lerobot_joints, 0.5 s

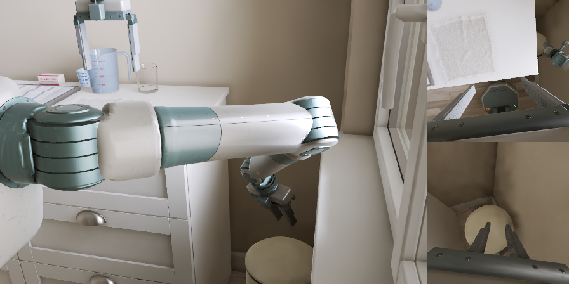R joints 82 52 -123 88 -134 48 -86, 684 -498 548, 42 -27 -87, -49 -87 3, 41. L joints 118 8 -91 82 -63 97 -105, 571 -46 1038, 0 0 -100, 0 -100 0, 128. Torso joints 530. Camera -414 -595 1292, 88 25 -40, 26 -97 -4
{"right_j1.pos": 82.1, "right_j2.pos": 52.3, "right_j3.pos": -122.6, "right_j4.pos": 87.6, "right_j5.pos": -134.1, "right_j6.pos": 48.0, "right_j7.pos": -86.2, "right_grip.pos": 32, "left_j1.pos": 117.6, "left_j2.pos": 8.3, "left_j3.pos": -90.7, "left_j4.pos": 81.6, "left_j5.pos": -63.5, "left_j6.pos": 97.0, "left_j7.pos": -105.2, "left_grip.pos": 100, "t1.pos": 530.4}

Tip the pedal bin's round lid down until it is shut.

{"right_j1.pos": 90.7, "right_j2.pos": 61.9, "right_j3.pos": -122.0, "right_j4.pos": 103.8, "right_j5.pos": -133.2, "right_j6.pos": 57.5, "right_j7.pos": -88.0, "right_grip.pos": 62, "left_j1.pos": 117.6, "left_j2.pos": 8.3, "left_j3.pos": -90.7, "left_j4.pos": 81.6, "left_j5.pos": -63.5, "left_j6.pos": 97.0, "left_j7.pos": -105.2, "left_grip.pos": 100, "t1.pos": 530.4}
